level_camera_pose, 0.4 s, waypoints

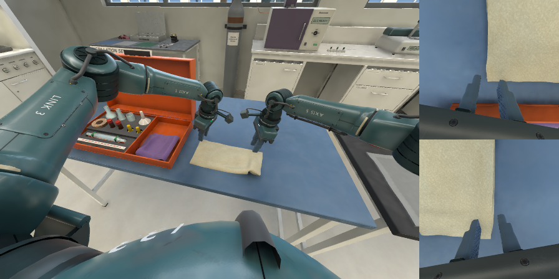R 184 425 401, -14 99 0, 2 0 100, 28. L -29 422 461, -16 98 9, -48 0 -88, 27. Base. Head 14 44. Camera 459, 0 69 72, 100 0 0
R546606350486599500502500600028 L493606365484598509452500412027 B500500500 E500500

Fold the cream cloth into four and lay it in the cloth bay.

R546606351485599499501501600028 L493605366484598509452500412030
